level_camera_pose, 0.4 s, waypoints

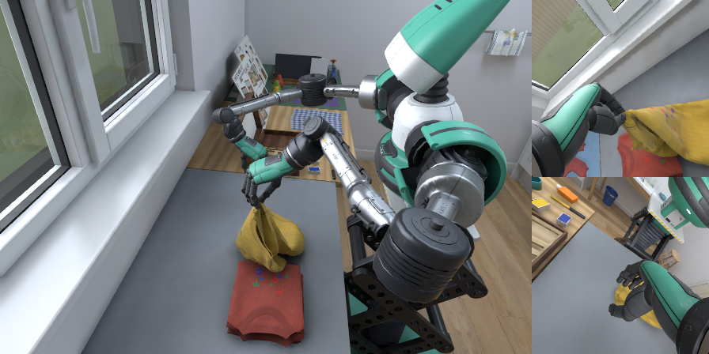R -9 658 1014, 0 100 1, 97 0 -23, 46, tips 15 16 124, 22 77 125, 4 77 125, -12 78 122, -28 80 109. L 8 512 672, -9 100 0, 99 9 -6, 0, tips 15 -44 121, 16 -59 126, 5 -57 126, -12 -50 122, -28 -52 109. Base. Camera 783, 2 56 83, 100 -4 0
R498665504500600501597500477046t500500500i500500500m500500500r500500500l500500500 L502628418491600500599509494000t500500500i500500500m500500500r500500500l500500500 B500500500

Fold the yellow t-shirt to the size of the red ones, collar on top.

R499664504501600500597499475046r500499500l500499500 L501626420490599501599510492000t505475487i504522491m500511495r500499500l500499500
